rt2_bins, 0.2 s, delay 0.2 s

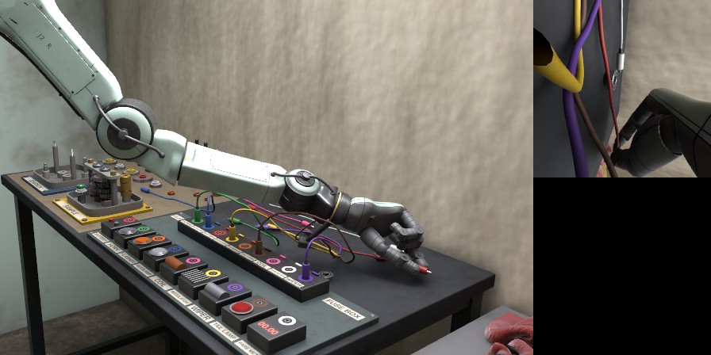R 372 -728 36, -35 -79 -50, 89 -45 8, 0, tips 18 41 149, 22 68 151, 8 53 79, -13 50 70. Base. Camera -654 -830 476, 89 36 -27, 38 -93 2

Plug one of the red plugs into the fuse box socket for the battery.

0 127 126 132 130 127 128 255 128 128 128 128 128 128 128 128 128 128 128 128 128 128 128
